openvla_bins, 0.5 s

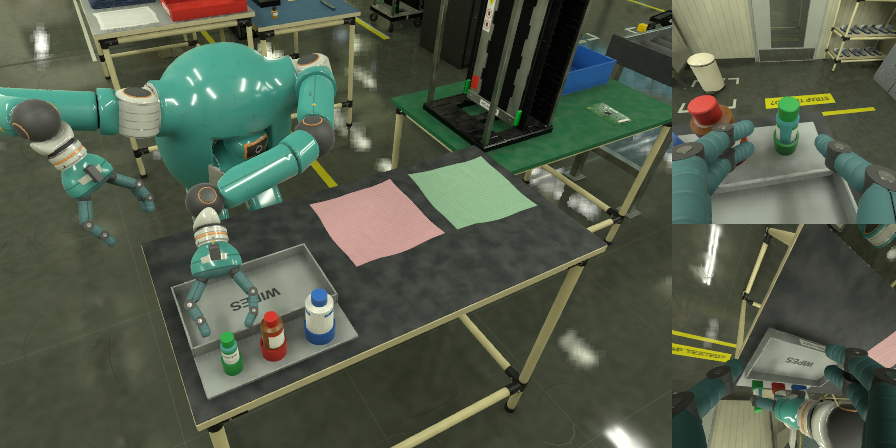R -405 -4 950, 45 74 51, 50 -68 54, 80, tips 0 -49 145, 12 48 147, -12 48 147. L -195 178 872, 24 94 -25, -96 18 -22, 59, tips 0 39 146, 12 -37 147, -12 -37 147. Base. Camera 798, 1 -76 -66

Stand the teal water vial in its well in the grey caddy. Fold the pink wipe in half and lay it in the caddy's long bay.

167 126 147 125 103 121 163 128 128 128 128 128 128 128 128 128 170 86 168 142 68 119 160 128 128 128 128 128 128 128 128 128 128 128 128
